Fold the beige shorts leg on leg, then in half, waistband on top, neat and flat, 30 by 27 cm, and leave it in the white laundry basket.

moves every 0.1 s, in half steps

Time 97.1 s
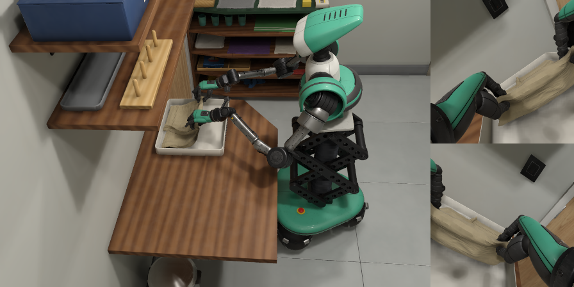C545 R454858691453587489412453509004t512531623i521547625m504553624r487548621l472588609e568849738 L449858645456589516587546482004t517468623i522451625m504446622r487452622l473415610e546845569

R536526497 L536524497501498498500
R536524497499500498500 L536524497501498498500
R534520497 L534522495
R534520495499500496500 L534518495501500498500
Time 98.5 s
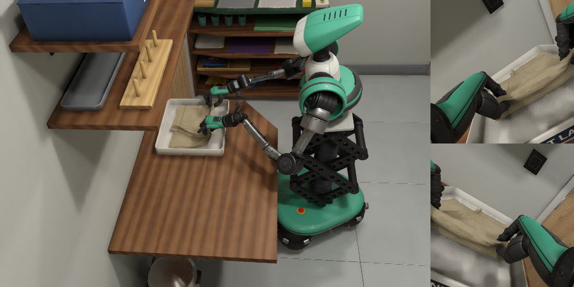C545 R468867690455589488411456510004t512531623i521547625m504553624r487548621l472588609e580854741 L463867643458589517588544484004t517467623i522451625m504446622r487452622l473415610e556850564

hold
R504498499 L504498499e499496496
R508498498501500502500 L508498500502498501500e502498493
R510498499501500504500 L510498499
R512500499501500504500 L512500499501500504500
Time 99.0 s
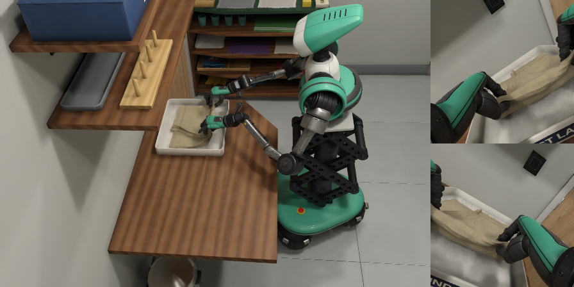C545 R468867689454588489411455510004t512531623i521547625m504553624r487548621l472588609e581854741 L463867643458589517588545485004t517467623i522451625m504446622r487452622l473415610e557849563

R512498499501500504500 L514498498502500506500
R514500498502500506500 L516500498
R514498498 L514500496503500503500
R514500498501502504500 L512498497501500504500
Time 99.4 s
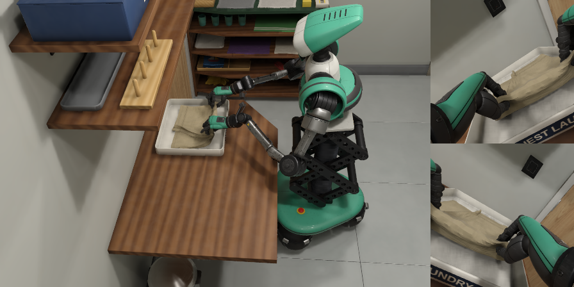C545 R471867689451587489413452509004t512531623i521547625m504553624r487548621l472588609e584855741 L466867643455587518587548485004t517467623i522451625m504446622r487452622l473415610e559850562

R510500499501502504500 L510500497501498504500
R508500498 L510498497
L506498498501500502500
hold
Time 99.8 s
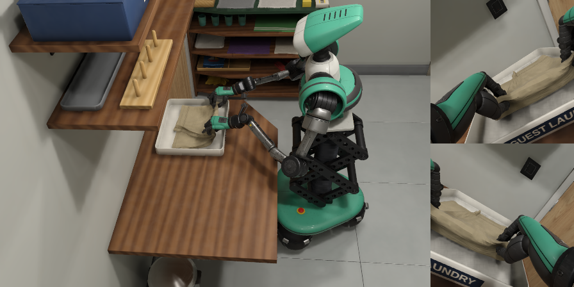C545 R473867689449586490414450510004t512531623i521547625m504553624r487548621l472588609e586856741 L468867642453586518586550486004t517467623i522451625m504446622r487452622l473415610e561851561

hold
R502498501
hold
hold
R500500500
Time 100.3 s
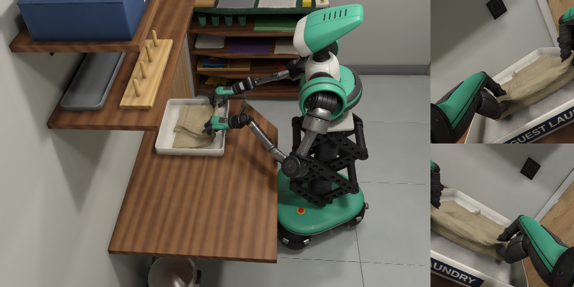C545 R473867689450586490414450509004t512531623i521547625m504553624r487549621l472588609e586856741 L468867642453586518586550486004t517467623i522451625m504446622r487452622l473415610e561851561

R498502499 L498500501
R496502499 L496502499
R496504499 L496504499502500499500
R494506500501500502500 L493506498
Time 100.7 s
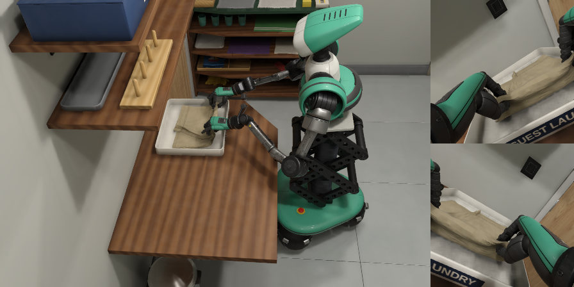C545 R472868689449586490414450509004t512531623i521547625m504553624r487548621l472588609e585856741 L467868642453586519586550486004t517467623i522451625m504446622r487452622l473415610e561851561

R493506498e494496502 L493506498
R493506498e492496502 L491506498
R491508498e494498500 L491508498
R491510498e497502495 L491508498502498501500
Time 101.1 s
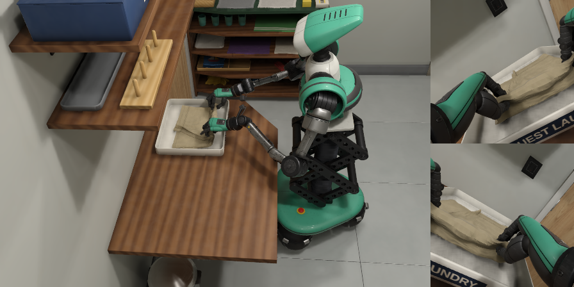C545 R470870688449585490414450509004t512531623i521547625m504553624r487548621l472588609e584855740 L465869642453586519586550487004t517467623i522451625m504446622r487452622l473415610e561851562

R491506498e495502495 L491508498
R491506498e495502495 L491508498
R491508498e495502495 L491508498
R491508498499498498500e495500495 L491508498499500498500
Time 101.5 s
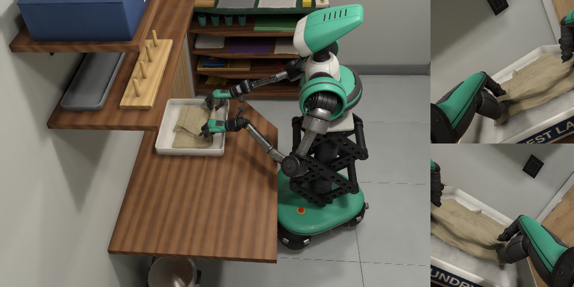C545 R469871688449585490414450509004t512531623i521547625m504553624r487548621l472588609e583856739 L464871642452586520586550488004t517467623i522451625m504446622r487452622l473415610e561851563

R492510500 L491510498
R492508500 L491508498501500498500
R494508500 L494506500
R494506500499500498500 L494506500
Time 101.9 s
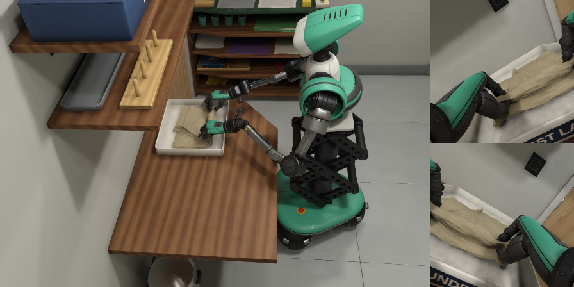C545 R467873688450586490414450509004t512531623i521547625m504553624r487548621l472588609e582856739 L462872642454586520586549488004t517467623i522451625m504446622r487452622l473415610e560851563

R496506499 L496504499
hold
hold
R498500501
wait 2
R502492499 L504492501
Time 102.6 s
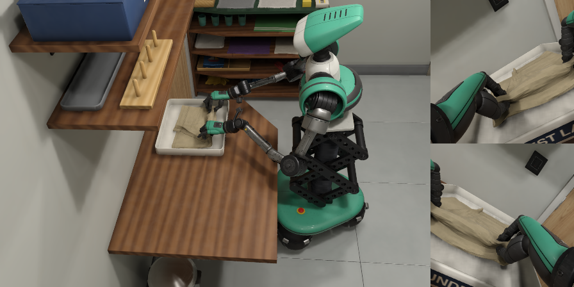C545 R467873688451586489413451509004t512531623i521547625m504553624r487548621l472588609e582856738 L462873641454586520586549488004t517467623i522451625m504446622r487452622l473415610e560851563

R506482500 L509482502498500499500
R509474502 L509476502
R507472502502502499500 L507472502
R503470503 L502470501498502499500
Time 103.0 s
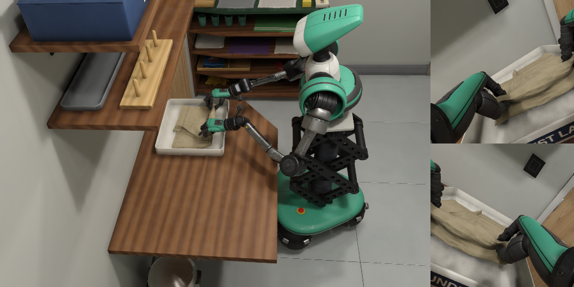C545 R468869688451586490413451509004t512531623i521547625m504553624r487548621l472588609e582855739 L463869642454587519587548488004t517467623i522451625m504446622r487452622l473415610e560851563

R499470502 L499468502496502499500
R492470502 L490468501
R485470504499500498500 L482468503498502499500
R476466504 L472468503498502499500
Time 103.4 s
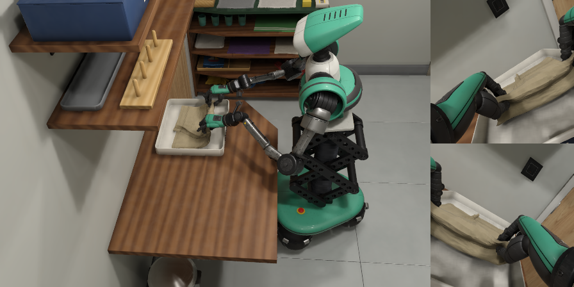C545 R467863689451587490413452509004t512531623i521547625m504553624r487548621l472588609e579854740 L461863642455588518587547486004t517467623i522451625m504446622r487452622l473415610e556849563

R470466504499500498500 L466466505
R464466505499500498500 L462466506498502501500
R462466504e460478498 L462464504498502499500e463476510
R462464506 L462464504496502499500
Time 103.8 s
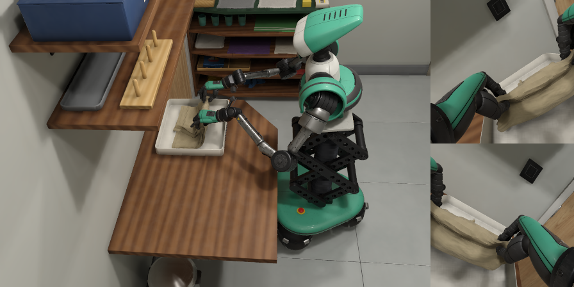C545 R460856689452587490412453510004t512531623i521547625m504553624r487548621l472588609e572851739 L454856643456588517587547484004t517467623i522451625m504446622r487452622l473415610e549845566

R464464505 L464462503496502501500
R466464505 L464462503
R466462503 L464460503498502501500
R464460503 L464460503498502501500
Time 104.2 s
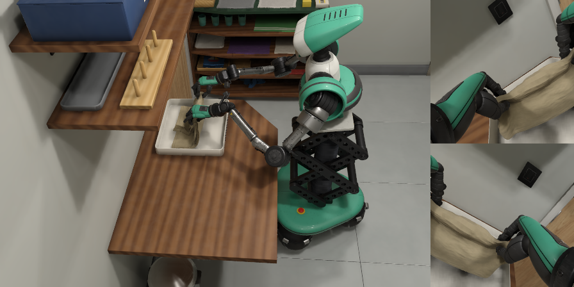C545 R452849690452587490412453510004t512531623i521547625m504553624r487548621l472588609e564847737 L447848644456588516587546482004t517467623i522451625m504446622r487452622l473415610e543841569

R462462504 L462460504498502501500
R462462504 L460460504498502501500
R464462503 L459462502498502501500
R462462506 L460462504499502502500
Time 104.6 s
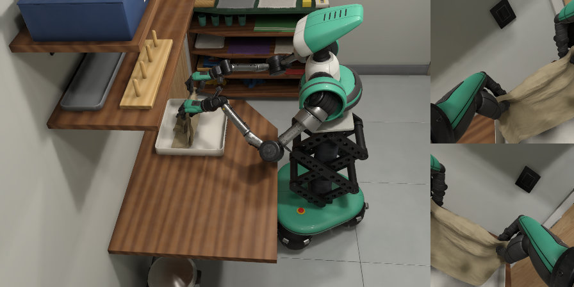C545 R444842691452587490412453510004t512531623i521547625m504553624r487548621l472588609e557842735 L438841645457589515587546480004t517467623i522451625m504446622r487452622l473415610e536836573

R462462504 L459462502499502502500
R462462504 L459462502
R462462504 L459464502498502501500
R461464502500502500500 L459464502498502501500
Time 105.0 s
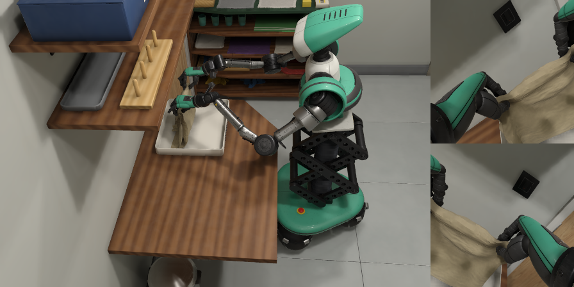C545 R436834692452587490412453510004t512531623i521547625m504553624r487548621l472588609e551837732 L430833645456589515586546479004t517467623i522451625m504446623r487452622l473415610e531831578

R461466502 L459466502498502501500
R463468501 L459468501
R463468501502502501500 L457470501501504502500
R461470502502504501500 L457472503
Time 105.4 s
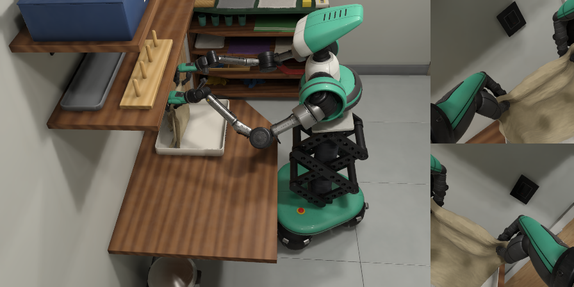C545 R428828693452587490412453511004t512531623i521547625m504553624r487548621l472588609e544830728 L421827646456589515586546477004t517467623i522451625m504446623r487452622l473415610e526825583

R461470502 L459474501500504500500
R463472501500504500500 L459476501
R463474500 L459478501499502502500
R463484500500504500500 L461486502499502502500
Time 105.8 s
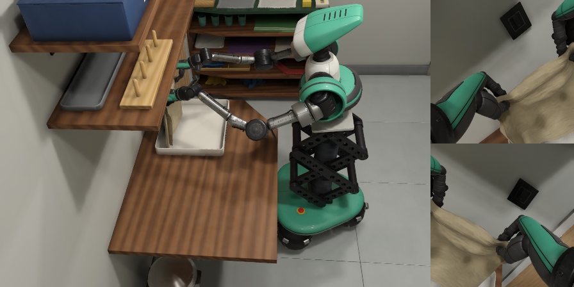C545 R420823693452587492412453513004t512531623i521547625m504553624r487548621l472588609e539823723 L413823646457589516585546475004t517467623i522451625m504446623r487452622l473415610e522818589

R465490499 L463492500501504502500
R467494499501504502500 L465496499
R469496500 L467496500500502500500
R471498499 L469496500
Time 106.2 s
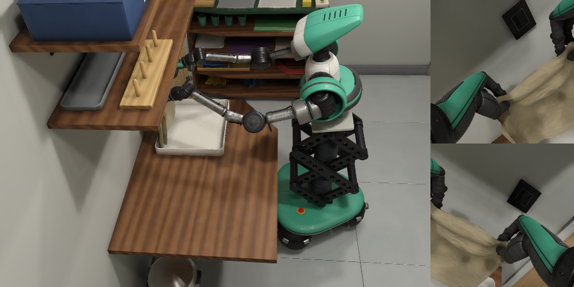C545 R414822693452587493413453515004t512531623i521547625m504553624r487548621l472588609e535816717 L406822646457588517584547473004t517467623i522451625m504446623r487452622l473415610e520812595

R473496501 L471496501
R475498500500502500500 L473498501
R479498499 L477498500501502502500
R487498499 L487498499
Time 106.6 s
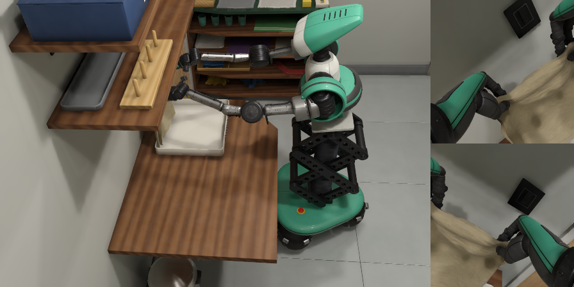C545 R408822693452587493413453516004t512531623i521547625m504553624r487548621l472588609e533809712 L399822646457589518584546473004t517467623i522451625m504446623r487452622l473415610e519804602

L496498499
hold
L502496499
hold
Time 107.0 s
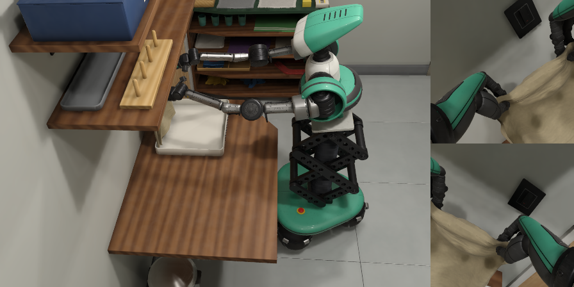C545 R407822693452587493413453516004t512531623i521547625m504553624r487548621l472588609e533808711 L399822646457588518584547473004t517467623i522451625m504446623r487452622l473415610e519803603

hold
hold
hold
hold
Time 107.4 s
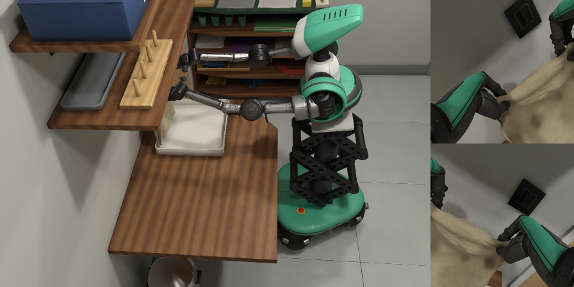C545 R407822693452587493413453516004t512531623i521547625m504553624r487548621l472588609e533808711 L399822646457588518584547473004t517467623i522451625m504446623r487452622l473415610e519803603

R502496501
hold
hold
hold
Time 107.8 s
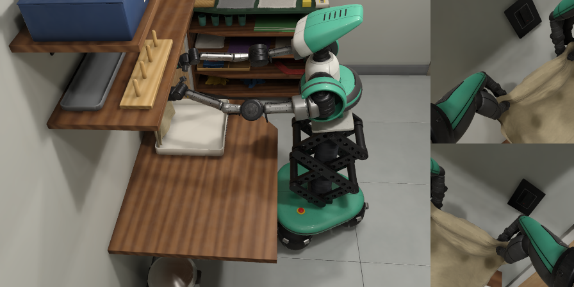C545 R407821693452587493413453516004t512531623i521547625m504553624r487548621l472588609e533809711 L399822646457588518584547473004t517467623i522451625m504446623r487452622l473415610e519803603

R502502501 L504502499
R504506501 L506504498
R508510500 L508508498
R510510499500498500500 L512508499498498501500
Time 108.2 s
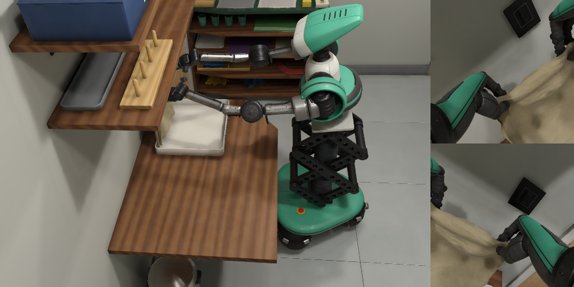C545 R408823693452587493413453516004t512531623i521547625m504553624r487548621l472588609e533810712 L399823646457588518584547473004t517467623i522451625m504446623r487452622l473415610e519805602

R513510501 L516510500
R516508500500496500500 L521508501500498500500
R523508500 L526508497500496500500e507530463
R525508502 L531508498
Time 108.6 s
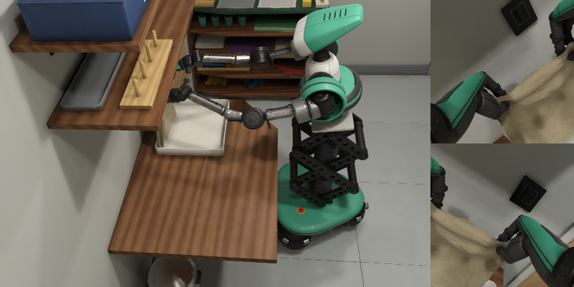C545 R410825693452587492413453514004t512531623i521547625m504553624r487548621l472588609e535815715 L402825646456588517584547474004t517467623i522451625m504446623r487452622l473415610e520811596

R527508501500498500500 L532508498500498500500
R527510501500496500500e516528529 L533510500
R529512501e516528529 L533512500500498500500
R529514501500498500500e517528525 L533512500
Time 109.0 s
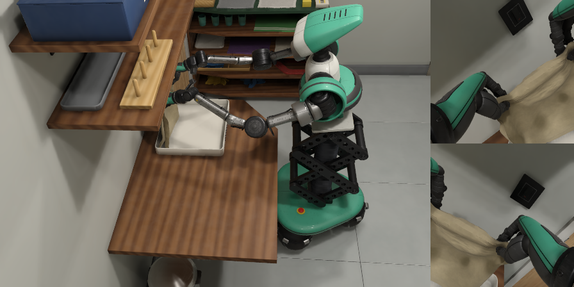C545 R415827693452587491413453512004t512531623i521547625m504553624r487548621l472588609e538821721 L409827646456588516585547475004t517467623i522451625m504446623r487452622l473415610e522818590

R529514501500498500500 L532514498500498500500
R529514501 L532514498499498498500
R529516501500496500500 L532518498499496498500
R529520501 L533518500
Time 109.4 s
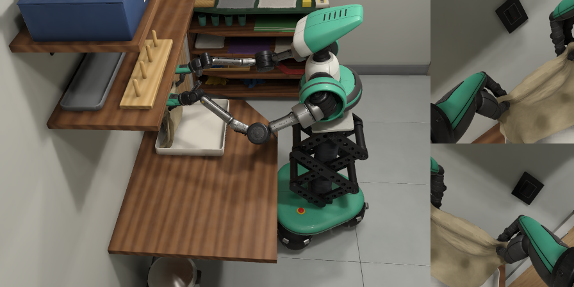C545 R422831693452587491413453511004t512531623i521547625m504553624r487548621l472588609e542827725 L416831646456588515585547477004t517467623i522451625m504446623r487452622l473415610e525823585

R529522501 L535522499500498500500
R531524500500498500500 L535526499500498500500
R533526500 L536530497
R537532499 L538532496
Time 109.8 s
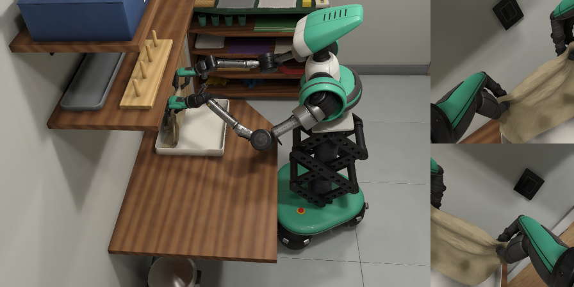C545 R428836693452587490412453510004t512531623i521547625m504553624r487548621l472588609e546833728 L423836645455588514586547479004t517467623i522451625m504446623r487452622l473415610e529829581

R541536498 L540534496502500499500
R543540497 L543538497
R545542496500500500500 L547542496502498501500
R547544496501500504500 L548544495503498503500
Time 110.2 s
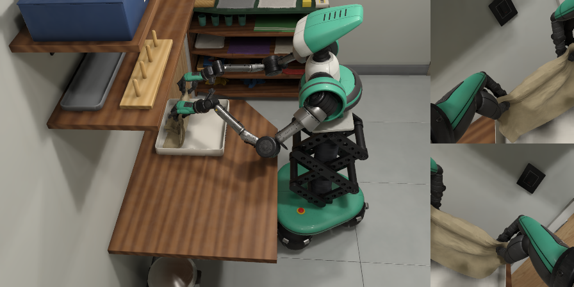C545 R436844692452587490413452509004t512531623i521547625m504553624r487548621l472588609e553840731 L431844645455588515586547480004t517467623i522451625m504446623r487452622l473415610e535836576

R548546495 L548546495505498503500
R548546495499500504500e546532519 L548546494505498503500
R547544496499500504500 L546544494505498503500
R547544496502500506500 L546544494503498503500e539526477
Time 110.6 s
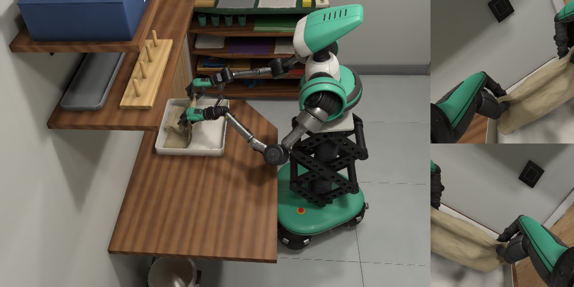C545 R446854691449585490414449510004t512531623i521547625m504553624r487548621l472588609e563847734 L441854644452586517585550483004t517467623i522451625m504446623r487452622l473415610e543843571

R546542494502500506500 L545542496503498505500e542526479
R544542495500500508500 L545542496504498507500e545528482
R542540495501500510500 L542540495504498509500e548530487
R540538496501500510500 L542538495504498509500e551528489
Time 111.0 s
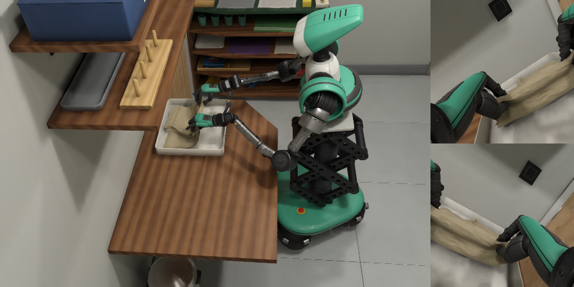C545 R453861690445583490417445509004t512531623i521547625m504553624r487548621l472588609e573854735 L448861643449584519583554485004t517467623i522451625m504446623r487452622l473415610e552849568

R538536496503500512500 L540536496505498511500e552528493
R536534497501500512500 L538532496506498513500e553528496
R536530497501500512500 L534530497504498514500e549526499
R532526496501500512500 L530526496503498512500
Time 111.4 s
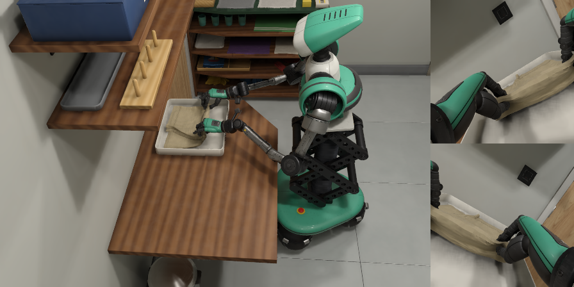C545 R462869689437577491422438508004t512531623i521547625m504553624r487549621l472588609e584858734 L457869642441578521578562488003t517467623i522451625m504446623r487452622l473415610e563854567

R528522497501500510500 L526522497503498510500
R524518498501500510500 L524518498503500510500
R520514499502500508500r501498499 L522514498502500508500
R518512497502500506500 L518512497502500506500
